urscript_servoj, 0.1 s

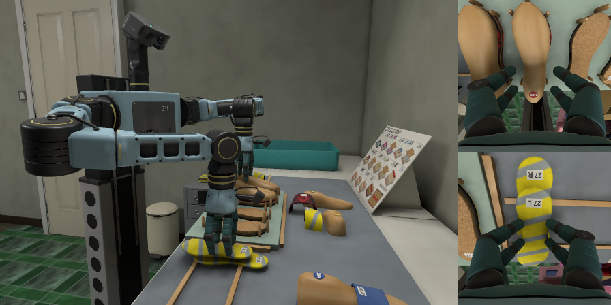R joints 79 49 -86 101 -98 87 -55, 480 -199 57, 0 0 -100, 31 -95 0, 31, tips 18 -23 130, 19 24 130, -19 25 130, -19 -25 131. L joints 96 48 -93 125 -85 89 0, 370 132 128, -1 0 -100, 24 -97 0, 56, tips 19 36 131, 19 -36 131, -19 -36 131, -19 36 131. Torso joints 643. Base. Camera 774 -707 366, -47 87 -17, 88 48 0
servoj([1.3802, 0.8472, -1.4939, 1.7666, -1.7110, 1.5270, -0.9680]) # right
rq_move(185) # right
set_thumb([0.018, -0.023, 0.130]) # right
set_index([0.019, 0.024, 0.130]) # right
set_middle([-0.019, 0.025, 0.130]) # right
set_ring([-0.019, -0.025, 0.131]) # right
servoj([1.6838, 0.8456, -1.6258, 2.1867, -1.4826, 1.5498, 0.0080]) # left
rq_move(128) # left
set_thumb([0.019, 0.036, 0.131]) # left
set_index([0.019, -0.036, 0.131]) # left
set_middle([-0.019, -0.036, 0.131]) # left
set_ring([-0.019, 0.036, 0.131]) # left
set_torso([0.643])
set_base([0.000, 0.000, 0.0000])

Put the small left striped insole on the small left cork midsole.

servoj([1.4235, 0.8188, -1.4551, 1.7953, -1.6698, 1.5986, -0.6895]) # right
rq_move(219) # right
set_thumb([0.018, -0.008, 0.125]) # right
set_index([0.019, -0.002, 0.120]) # right
set_middle([-0.019, -0.002, 0.120]) # right
set_ring([-0.019, 0.002, 0.121]) # right
servoj([1.7158, 0.8596, -1.5966, 2.0928, -1.4338, 1.5981, -0.0973]) # left
rq_move(127) # left
set_middle([-0.019, -0.037, 0.131]) # left
set_base([0.000, 0.000, -0.0005])
